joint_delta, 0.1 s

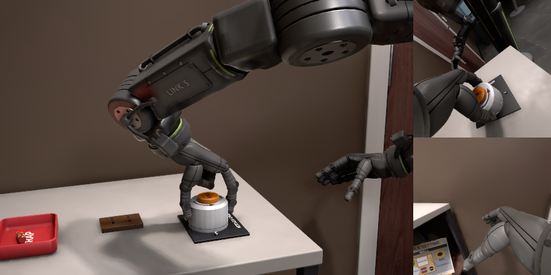R joints -32 2 -24 122 -46 -32 99, 382 -66 828, 60 53 -60, 73 -68 12, 81, tips 13 -10 103, 18 89 104, 3 90 105, -11 90 102, -24 88 86. L joints 89 44 -117 65 137 -80 -121, 503 276 891, 0 0 -100, 62 78 0, 54, tips 13 -6 104, 20 -73 106, 5 -73 105, -8 -35 47, -18 -35 43. Torso joints 747. Base. Camera 174 963 1207, 42 -87 -26, -90 -43 -2

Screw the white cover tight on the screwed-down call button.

R501500500499501500500500 L500495498495499496500485t498485499i500507500m500508499r500500500l500501501 B500500500
